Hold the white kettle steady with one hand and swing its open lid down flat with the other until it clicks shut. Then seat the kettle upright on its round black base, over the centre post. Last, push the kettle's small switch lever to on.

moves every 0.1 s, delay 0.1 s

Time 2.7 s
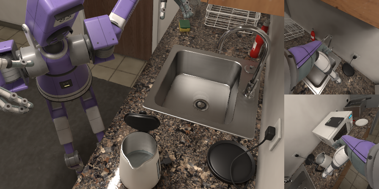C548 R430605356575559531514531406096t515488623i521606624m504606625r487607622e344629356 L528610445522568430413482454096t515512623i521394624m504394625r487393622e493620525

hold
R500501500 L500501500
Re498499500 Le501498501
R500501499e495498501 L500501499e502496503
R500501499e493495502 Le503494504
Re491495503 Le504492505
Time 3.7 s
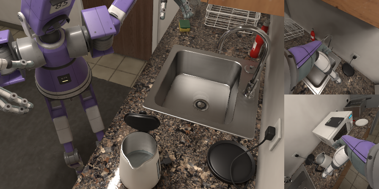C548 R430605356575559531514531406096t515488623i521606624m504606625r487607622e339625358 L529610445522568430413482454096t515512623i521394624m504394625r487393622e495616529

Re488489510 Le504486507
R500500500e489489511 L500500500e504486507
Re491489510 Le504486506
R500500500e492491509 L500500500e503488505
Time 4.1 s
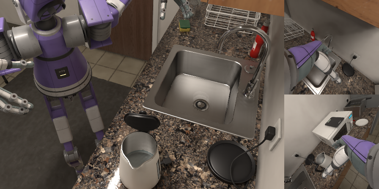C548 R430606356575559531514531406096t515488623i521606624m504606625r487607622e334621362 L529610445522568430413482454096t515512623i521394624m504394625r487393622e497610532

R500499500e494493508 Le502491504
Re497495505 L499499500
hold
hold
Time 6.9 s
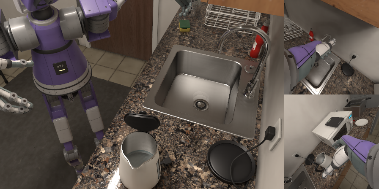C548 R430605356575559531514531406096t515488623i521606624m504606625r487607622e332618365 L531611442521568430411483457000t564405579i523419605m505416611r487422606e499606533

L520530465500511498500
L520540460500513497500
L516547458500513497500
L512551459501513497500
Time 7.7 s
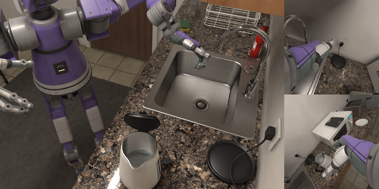C548 R430605356575559531514531406096t515488623i521606624m504606625r487607622e332618365 L540647411498569427401488492000t564405579i523419605m505416611r487422605e514614520

L503548464500513497500
L508548461500514498500
L511547460500514498500
L512547460500513498500
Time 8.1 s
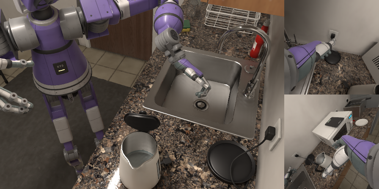C548 R430605356575559531514531406096t515488623i521606624m504606625r487607622e332618365 L541667396486569430401491512000t565405579i523419605m505416611r487422605e523621509

L512545461500513497500
L511544461500513497500
L512545461500513497500
L513544463500512498500
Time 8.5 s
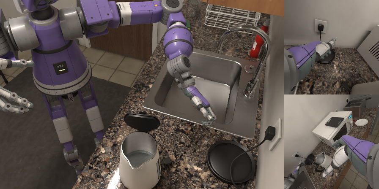C548 R430605356575559531514531406096t515488623i521606624m504606625r487607622e332618365 L545686379474570434405494531000t565405579i523419605m505416611r487422605e529633494

L515540467499509498500
L516536472499506498500e500521466
L518532476498504498500
L520526481
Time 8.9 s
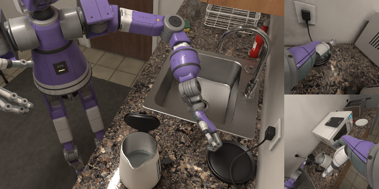C548 R430605356575559531514531406096t515488623i521606624m504606625r487607622e332618365 L551702367467571437410497543000t564405579i523419605m505416611r487422605e530645479

L523523484
L524517487499499499500
L522510489
L522505491
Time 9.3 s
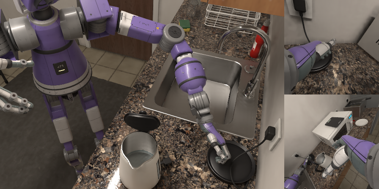C548 R430605356575559531514531406096t515488623i521606624m504606625r487607622e332618365 L560711360467570436410498544000t564405579i523419605m505416611r487422605e529649467

L523500490
L526499490
L525501491500500499500
L523501492
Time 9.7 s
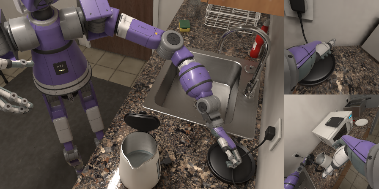C548 R430605356575559531514531406096t515488623i521606624m504606625r487607622e332618365 L569711356468570436410498544000t564405579i523419605m505416611r487422605e527652459

L518501493
L514501495r499499501
L508500497
L504500499500500500500
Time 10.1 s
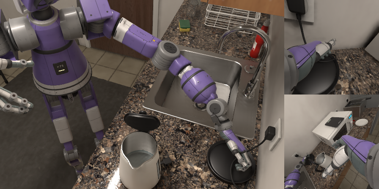C548 R430605356575559531514531406096t515488623i521606624m504606625r487607622e332618365 L576712354468570436410499544000t564405579i523419605m505416611r487422606e522657449

L501500499
hold
Lr501500499
R501501501499499500500t500504501i500497501m500496500r500496500 L499498501499500499500
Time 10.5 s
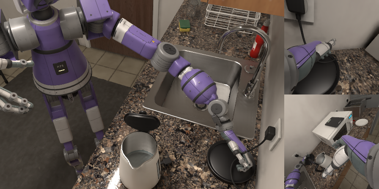C548 R430605356575559531514531406096t515488623i521606624m504606625r487607622e332618365 L577712353468570436410499544000t564405579i523419605m505416611r486421606e521658447

R504503503496497500500i500495501m500495500r500495500 L496493503498501498500
R509506506492495499500m500495500r500495500 L492487506496503496500
R515510509487491499500t500507500i500494500m500495500r500495500 L484479511493506493500
R520514512483487499500i500495500m500495500r500495500 L474472516489507491500
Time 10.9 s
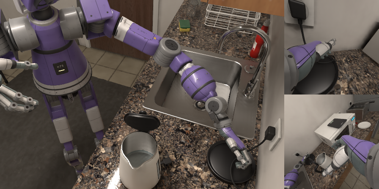C548 R432607357574561530519523405094t515492624i521600625m504601625r488601622e332619365 L574708355469569434412505547000t564405579i523419605m505416611r487421605e524657453

R525517516478484499500t500505500i500495500m500495500r500495500 L464467521486506490500
R528519518475482498500t500506500i500495500m500495500r500495500 L457468524484505491500
R530521519473480498500t500506500i500495500m500495500r500495500 L450472527483503493500e501489553
R531522519472480498500t500506500i500495500m500495500r500495500 L446478526483501496500
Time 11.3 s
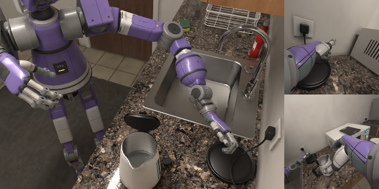C548 R443615364568569526542492410078t515501624i521593625m504595625r488594622e335623363 L560695364473558423418527550000t565405579i523419605m505416611r487421605e528652476

R531522519472480498500t500506500i500495500m500495500r500495500 L443484525482498500500
R530522519473480498500t500506500i500495500m500495500r500495500 L443491524481496505500
R530521520473480497500t500505500i500495500m500495500r500495500 L443495524479494511500
R531522520473480497500t500505500i500495500m500495500r500495500 L443499523478491515500
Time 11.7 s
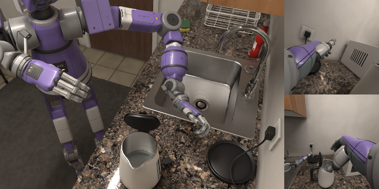C548 R456624372563576515565458437065t515508624i521587625m504588625r488588622e342630360 L537688374477536410415537537000t565405579i523419605m505416611r487421605e527648490

R529521519474481498500t500505500i500495500m500495500r500495500e519510496 L445503521478489520500
R527521517475482498500t500504500i500495500m500495500r500495500e519507496 L448505519479487523500
R524518515477484498500t500504500i500495500m500495500r500495500e518506497 L454505515481487523500
R520515513482487499500t500504500i500495500m500495500r500495500e516505498 L464504511484489520500
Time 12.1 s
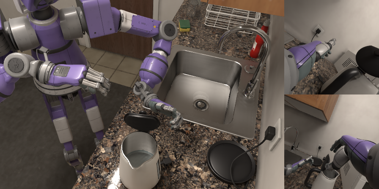C548 R468633379563577504576439476053t515513624i521580625m504582625r488582622e350635359 L515688383488502401402518512000t565405579i523419605m505416611r487421605e524658492

R514510510487491499500t500504500i500495500m500495500r500495500e511501499 L476502507489492514500
R509508506492494499500t500504500i500495500m500495500r500495500 L485503505493495509500
R504503502496497499500t500504500i500495500m500495500r500495500 L493502502
Ri500495500m500495500r500495500 L497500500499499502500
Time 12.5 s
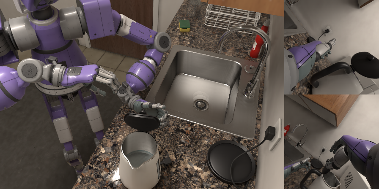C548 R473637383564577498577436497042t515518624i521574625m504576625r488576622e356636358 L506688386500487401400501500000t565405579i523419605m505416611r487421605e517671490

Rt500504500i500495500m500495500r500495500
R500500500t500504500i500495500m500495500r500495500
Rt500504500i500495500m500495500r500495500
Rt500504500i500495500m500495500r500495500
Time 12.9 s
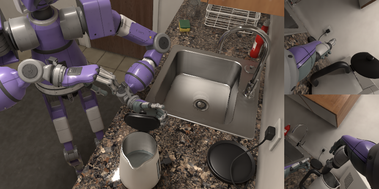C548 R473637383564576498576435497031t515522624i521568625m504569625r488569622e356636358 L506688386501487401400500499000t565405579i523419605m505416611r487421605e517672489

Rt500504500i500495500m500495500r500495500
Rt500504500i500495500m500495500r500495500
Rt500504500i500495500m500495500r500495500
Rt500504500i500495500m500495500r500495500
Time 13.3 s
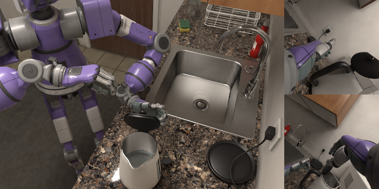C548 R473637383564576498576435497020t515527624i521561626m504563625r488563622e356636358 L506688386501487401400500499000t565405579i523419605m505416611r487421605e517672489

Rt500505500i500494500m500495500r500495500
Rt500505500i500494500m500495500r500495500
Rt499505500i500494500m500495500r500495500
Rt499505500i500495500m500495500r500495500
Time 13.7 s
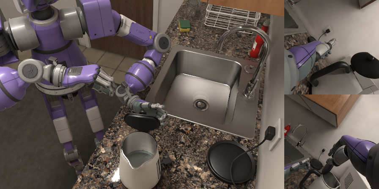C548 R473637383564576498576435497008t516532624i521555626m504557626r488557622e356636358 L506688386500487401400500499000t565405579i523419605m505416611r487421605e517672489

Rt500505500m500495500r500495500
Rt500505500m500496500 L500500499
Rt500505500 L498500496
Rt500505500 L495499492
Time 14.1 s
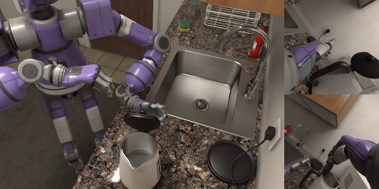C548 R473637383564576498576435497000t515538625i521551626m504551626r488551622e356636358 L506688385500487401400500499000t565405579i523419605m505416611r487421605e517672489

Rt501506498i500496498m500498499 L491499487
Rt502517493i499490495m500495497 L489498483
Rt502517493i499489495 L487498480
Rt501511496i499493497m500498499 L488498482500501500500
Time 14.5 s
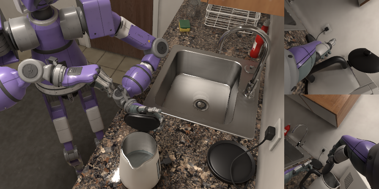C548 R473637383564576498576436497000t515543623i521551625m504549624r488551622e356636358 L502688379501487401400500499000t565405579i523419605m505416611r487421605e514676485

Rt501501499i500498499m500500501 L489498486
L490498489
L491499491
Rt500502499m500500499 L493500494i499511495m500512494r500511495
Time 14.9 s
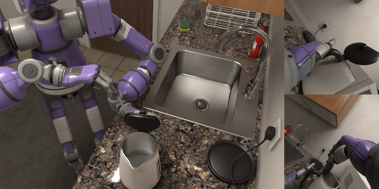C548 R473637383564576498576435497000t515541623i521551625m504549625r488551622e356636358 L497687374500487401400500500000t565405579i523419605m505416611r487421605e511681480

L495500496i499513493m500514492r500514493
L497499497i499513493m500514492r500513492
L498499498i500511491m500512490r500500501
R500501500 L496499498i500509491m500510490e500500496
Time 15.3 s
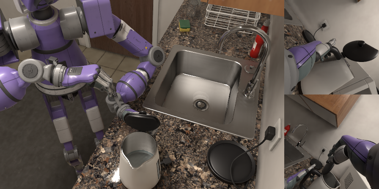C548 R473637383564576498576436497000t514541623i521551625m504550625r488551622e356636358 L496687372500487401400500500000t565405579i522433597m505432602r487435598e510683478

R501502499 Li500508490m500509489
R503504499 Li500506490m500507489
R506506500 Li500499502m500507489
R508508501 Lm500507488
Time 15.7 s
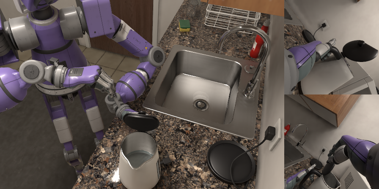C548 R474638382564576497576436497000t514541623i521551625m504550625r488551622e356637358 L495687372500487401400500500000t565405579i523443584m505443587r487431602e510683478

R510510501 L499500499i500501499m500500499r500503498
R511512500 L500500498t498499500i500502498m500501499r500504497
R513513500501500501500 Lt496498500i500502497m500501498r500505496
R513512500t501503500i499497499 L502500498t495497499i500502496m500501496r501506496
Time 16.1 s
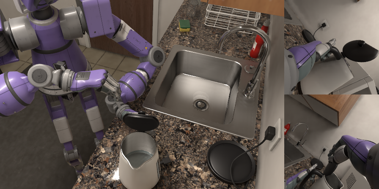C548 R479643383564577498577436497000t514541623i521551625m504550625r488551622e360640358 L495687372500487401400500500000t564404579i523443587m505446582r487434599e510683477

R514510500 L502500498t495497499i500503495m500501496r501506495
R514510499 L502500498t496498499i499503495m500501496r500506495
R515509500 L503500499t498500500i500502496m500501496r500504496
R515508500t501503499 L504500498t502501501i500502496m500501496r500504497
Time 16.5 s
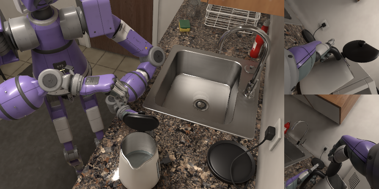C548 R485647383564577498577436497000t514541624i521551625m504550625r488551622e366643358 L496687371500487401400500500000t559402578i522446582m505448577r488441593e510683477

R514506499 Lt505503501i500502496m500501496r500503496
R512505499i500496499 L503500499i500502496m500501496r500503496
R508503499i500497499 L504500498i500502496m500501496r500503496
R505502500 Lr500502497
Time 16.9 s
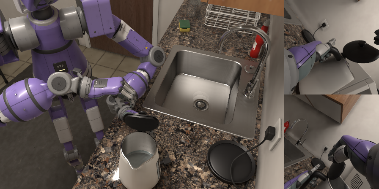C548 R490650383564577498577436497000t514541624i521551626m504550625r488551622e371645359 L497687370500487401400500500000t564404579i522449579m505451573r488445589e510682477

Ri500497499 L502500499t500500501i500501497r500503496
Li500501496m500500497r500503496
Lr500502496
Lr500502496
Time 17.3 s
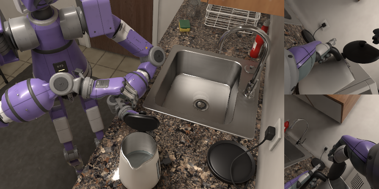C548 R491650383564577498577436497000t515541624i521551626m504550625r488551622e373646359 L497687370500487401400500500000t566405579i522450577m505452572r488448584e510682477

R500500499 L501500500i500501496m500500496
R500501496 Lr500501497
R499501492 Lr500501497
R498501487499500499500 Li500501497m500500497
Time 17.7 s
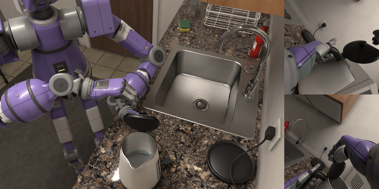C548 R491650382564577498577436497000t515541624i521551626m504550625r488551622e372645359 L497687370500487401400500500000t566405579i522451576m505453571r488450580e510682477

R496503482 Lr500501498
R495505476 Lr500501498
R495509469
R495515465 Lm500500498r500501498
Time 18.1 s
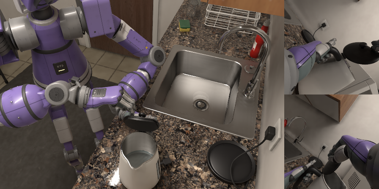C548 R489652373564576498576436497000t515541624i521551626m504550625r488551622e368644359 L498686370500487401400500500000t566405579i522452575m505453570r488451577e511682477

R494521465
R494527467
R496529473 Li500500498r500500499
R497526482
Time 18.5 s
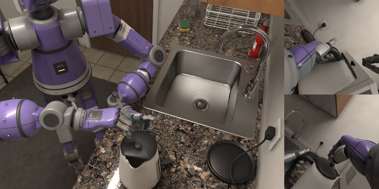C548 R487661359564576498576435497000t515541624i521551626m504550625r488551622e363640358 L498686370500487401400500500000t566405579i522452575m505453570r488451576e511682477

R498521489
R499515494 Lr500500499
R500510497e501498499
R500507499t501503499i500496499m500499500e501498499
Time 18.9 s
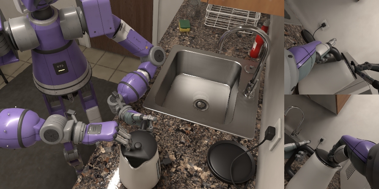C548 R486669355565576498576435497000t515543623i521552626m504550625r488551622e363641358 L498686370500487401400500500000t566405579i522452575m505453570r488451575e511682477

R500507500t502518491i499486494m501494497e501501500 Lr500500499
Rt504531482i498477488m501489494e501503501
Rt505534477i496475486m501488493
Rt505528483i496476488m502489495r500496500 Lr500500499
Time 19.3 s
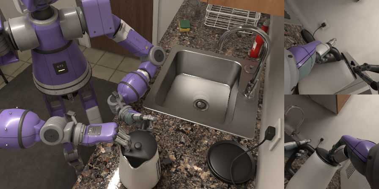C548 R486670355565576498576435498000t513548621i522550625m503548624r488551622e363640358 L498686370500487401400500500000t566405579i522452575m505454570r488450574e511682477

Rt506523487i497479490m502491496
R500501500t505518491i498482492m502492497
R499498500t504514494i498485494m502494498 Lr500500499
R498493500t503509497i498488495m501495498
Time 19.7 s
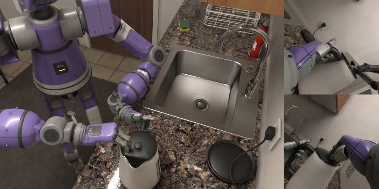C548 R486670354565576497576435497000t514548621i521550626m504549625r488547622e363640358 L498687370500487401400500500000t566405579i522452575m505454570r488450574e511682477

R496484500500501500500t503506498i499491496m500498498r500504500 Li500500499
R492476499500504499500t503505498i500495498m501499499
R488468498500510499500t501497500i501500500m500502500 L500498500499499500500r500500499
R484464495499516499500t501496500 L500497500498498500500
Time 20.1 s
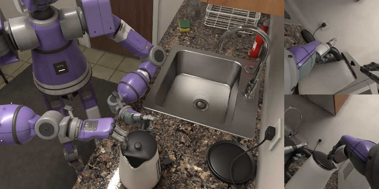C548 R484662354565576495576435494000t513546622i522549625m504549625r488550622e361639358 L498686370500487401400500500000t566405579i522452576m505454570r488450573e511682477

R482464493499519498500t501497500 L501494501496497500500
R482468492499520497500t500497501i500502501m499502501r500501500 L502490501494496499500
R486477494499516497500t500489502i501511502m499511502r499510501 L504484501494495499500
R491484497499511498500t500476502i501524503m499524503r499522501 L507479502494495499500t497498500
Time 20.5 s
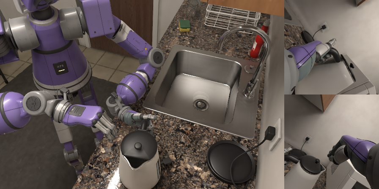C548 R476648350563574477570433475000t513542622i522550626m503551625r488552622e356647360 L498684370504481402400501495000t565404580i522453577m505454570r488450573e509683476

Rt500472501i500528501m500527500r500525500 L510474502494495499500t496498499i500500499m501499500
Rt501479500m501519499r501516499 L515472503493495499500i500500499
R500501500500500500500t501490500i499511498m501510498r501510499 L521474503494494500500m500499500e508492498
Ri499504498 L529480505496492500500t496498499e509490499
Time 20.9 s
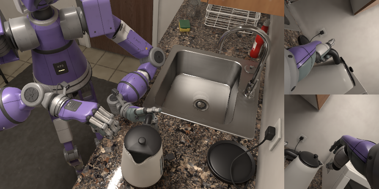C548 R475645350562573472567432471050t514514624i523579627m503579626r488577622e356648360 L504675371511475404401502488000t561402579i522454579m505455571r488450572e510683475

L536485506496490500500t495498499i500500498m500499500e508491501
L541490507495488500500e506492501
R499501501t501501501i499499500m501499500 L546494507496487500500t497499500i500500498e506493501
Rt501501500i499499500 L548496507497486500500i501498493m500499496r500500499e505494500
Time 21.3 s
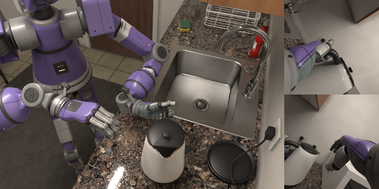C548 R475645349562573472567432471054t514512624i522581626m503581626r488580622e357648360 L520670374525472407404502473000t556400578i522455580m505455572r488450573e514678476

L549498507498486501500e504495498
L549497507498486501500e504496496
L549497506498486500500i500499495e503497493
L549498505498486500500e502498491
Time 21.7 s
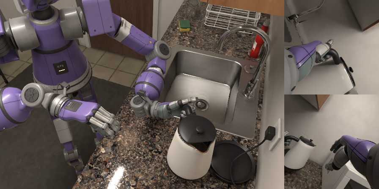C548 R475646349562573473567432471052t515513624i521580626m504580626r488580622e356648360 L542670377543473414411502455000t555400578i522454578m505455570r488450572e516675476

L548497505497487500500r500500499e501498489
L544499505497488500500e500499489
L540501505498490500500
L534501504498493500500
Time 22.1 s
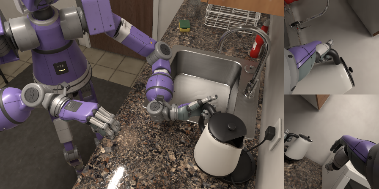C548 R475646349562573472567432471052t515513624i521580626m504580626r488580622e356649360 L562671380557472423420502440000t555400578i522455578m505455570r488450572e517674472

L526502502498496500500
L518502502498497500500
L512501502
L507500501
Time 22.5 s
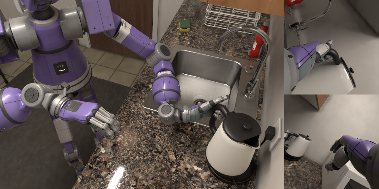C548 R475646349562573472567432471052t515513624i521580626m504580626r488580622e356649360 L573673381562473426424502435000t555400578i522455577m505455570r488450572e517674469

hold
hold
L499497501
L499497501497500499500
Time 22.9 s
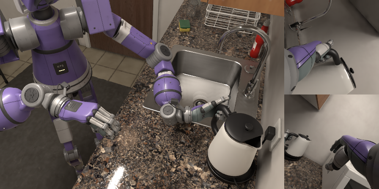C548 R475646349562573472567432471052t515513624i521580626m504580626r488580622e356649360 L574673381562473426424502435000t555400578i522455577m505456570r488450572e517674469

hold
hold
hold
hold
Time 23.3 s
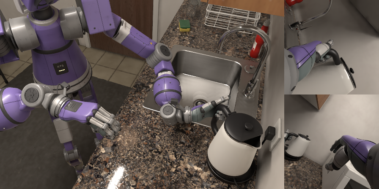C548 R475646349562573473567432471052t515513624i521580626m504580626r488580622e356649360 L574673381562472426424501435000t555400578i522455577m505456570r488450572e517674469

L499496500
R498499501 L499495501
hold
hold
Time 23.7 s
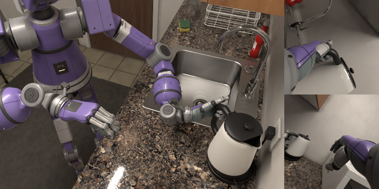C548 R475646349562573472567432471052t515513624i521580626m504580626r488580622e356649360 L574673381562472426424501435000t555400578i522455577m505456570r488450572e517674469

R499500501 L499497500
hold
L501498500
L503499500497499498500
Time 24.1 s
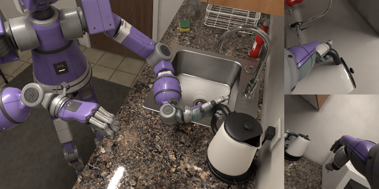C548 R475646350562573472567432471052t515513624i521580626m504580626r488580622e356649360 L574673381562472426424501435000t555400578i522455577m505456570r488450572e517674469

L505501500497498498500
L506502500498497499500
L506502500498497499500
L505502500498497499500
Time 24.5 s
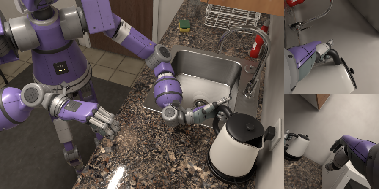C548 R475646350562573473567432471052t515513624i521580626m504580626r488580622e356649360 L577675381563471428425502433000t555400578i522455577m505456570r488450572e516675468

L503500500m500499498
Li500499496
hold
hold
